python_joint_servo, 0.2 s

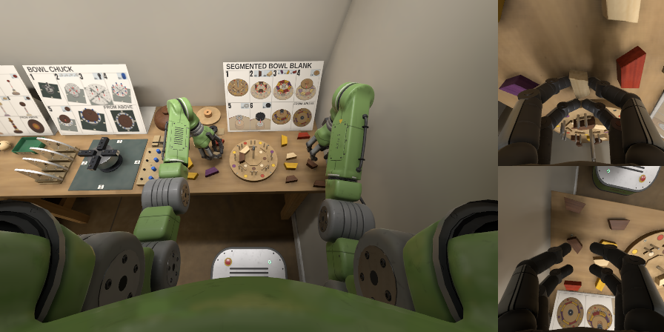R joints 10 -19 88 47 113 156 2, 483 -265 135, 1 0 -100, -20 98 0, 25, tips 18 -21 147, 18 20 146, -18 20 146, -18 -20 147. L joints 4 6 57 34 155 129 -66, 554 143 28, -8 -37 -93, 95 -32 5, 20, tips 18 16 147, 18 -20 147, -18 -8 145, -18 9 145. Torso joints 683. Base. Head 0 60. Camera 100 0 712, 49 0 -87, 0 -100 0
right.servo_j([0.168, -0.335, 1.544, 0.824, 1.969, 2.731, 0.028])
right.gripper.move(0.025)
right.move_thumb(0.018, -0.021, 0.147)
right.move_index(0.018, 0.020, 0.146)
right.move_middle(-0.018, 0.020, 0.146)
right.move_ring(-0.018, -0.020, 0.147)
left.servo_j([0.076, 0.111, 0.995, 0.596, 2.708, 2.254, -1.149])
left.gripper.move(0.020)
left.move_thumb(0.018, 0.016, 0.147)
left.move_index(0.018, -0.020, 0.147)
left.move_middle(-0.018, -0.008, 0.145)
left.move_ring(-0.018, 0.009, 0.145)
torso.move(0.683)
base.move(0.000, 0.000, 0.000)
head.move(0.000, 1.052)

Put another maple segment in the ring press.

right.gripper.move(0.026)
right.move_thumb(0.018, -0.020, 0.147)
right.move_middle(-0.018, 0.021, 0.147)
right.move_ring(-0.018, -0.021, 0.147)
left.gripper.move(0.004)
left.move_thumb(0.018, 0.001, 0.141)
left.move_index(0.018, 0.001, 0.139)
left.move_middle(-0.018, 0.005, 0.139)
left.move_ring(-0.018, -0.003, 0.139)
